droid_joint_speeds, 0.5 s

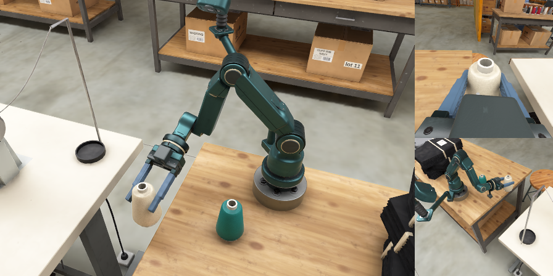R joints 33 35 130 -77 -66 16, 383 -16 127, 74 58 -34, 61 -79 -1, 53. Camera 446 484 750, -31 -68 -66, -91 41 1

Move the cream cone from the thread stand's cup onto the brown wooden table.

[-0.39, 0.16, -0.04, -0.23, -0.08, -0.11, 0.47]
